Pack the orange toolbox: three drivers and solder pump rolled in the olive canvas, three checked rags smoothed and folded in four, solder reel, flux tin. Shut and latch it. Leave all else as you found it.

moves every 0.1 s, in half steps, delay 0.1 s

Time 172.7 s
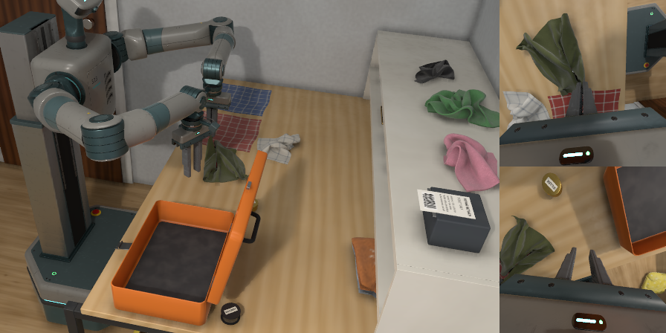C535 R471740577500600501434500425033e423665507 L483748650500600500402500519003e486676735

hold
hold
hold
hold
hold
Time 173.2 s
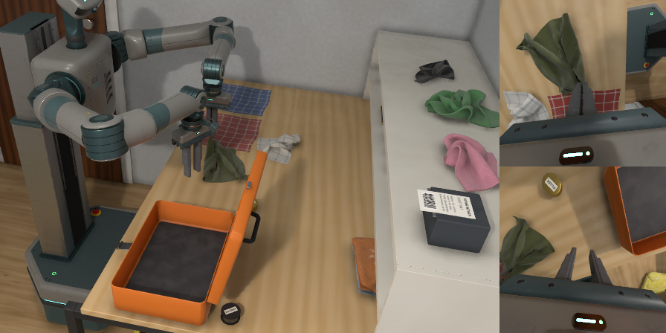C535 R471740577500600501434500425033e423665507 L483748650500600500402500519003e486676735

hold
hold
hold
hold
hold
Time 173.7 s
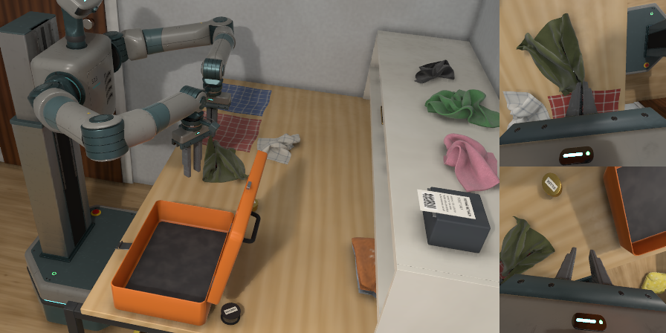C535 R471740577500600501434500425033e423665507 L483748650500600500402500519003e486676735

R499498503
R505500509500504500500
R514502517500510500500
R532506535500520500500
R550510550499528498500
